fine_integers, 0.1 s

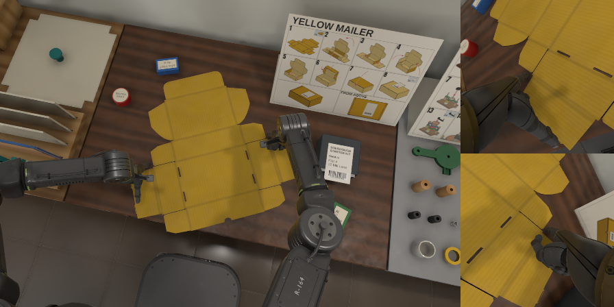R 594 -233 812, -49 -20 -85, 78 32 -53, 0, tips 36 68 75, 22 120 82, 5 30 61, -7 28 54, -17 29 51. L 409 159 812, -53 -10 -84, -83 -16 54, 74, tips 13 11 103, 23 -123 79, 4 -30 61, -8 -28 54, -17 -29 51. Base. Camera 271 -146 1830, 28 6 -96, 19 -98 0
59418,-23344,81181,-15295,-22871,6608,0,3637,6806,7461,2236,12003,8225,462,2996,6053,-748,2840,5449,-1663,2862,5096,40905,15930,81186,20459,-16970,-4955,7449,1257,1091,10310,2266,-12252,7910,447,-2983,6094,-792,-2815,5431,-1699,-2880,5117,0,0,0

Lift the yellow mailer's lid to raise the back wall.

59262,-23386,80994,-15259,-22798,6728,0,3634,6800,7459,2236,11703,8625,463,2945,6107,-749,2795,5541,-1601,2834,5143,40887,16035,81020,20436,-16946,-4993,7603,1262,1132,10331,2466,-12752,7210,448,-2952,6161,-774,-2772,5529,-1628,-2900,5110,-1,10,4
